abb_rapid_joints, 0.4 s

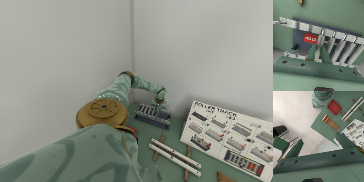R joints 144 34 -99 94 -97 133 -167, 379 -160 1356, 0 0 -100, 0 100 0, 110. L joints 85 73 -111 75 -104 71 -151, 419 557 888, 0 0 -100, -74 67 0, 19. Torso joints 384. Base. Head 72 32. Camera 79 86 1443, 27 81 -53, 95 -31 0
T_ROB_R: MoveAbsJ [144.1,34.1,-99.3,94.3,-97.1,133.4,-166.6], vmax, fine, tool0;
T_ROB_R: g_MoveTo 110.0;
T_ROB_L: MoveAbsJ [85.5,72.9,-110.6,74.6,-104.0,71.5,-151.3], vmax, fine, tool0;
T_ROB_L: g_MoveTo 18.9;
Set_torso [383.9];
Set_base [0.0,0.0,0.0];
Set_head [71.7,31.7];

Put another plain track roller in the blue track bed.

T_ROB_R: MoveAbsJ [144.0,34.0,-99.3,94.2,-97.1,133.4,-166.6], vmax, fine, tool0;
T_ROB_L: MoveAbsJ [84.8,71.9,-111.6,73.1,-102.3,69.5,-151.4], vmax, fine, tool0;
T_ROB_L: g_MoveTo 0.0;
Set_base [-0.1,0.0,0.0];
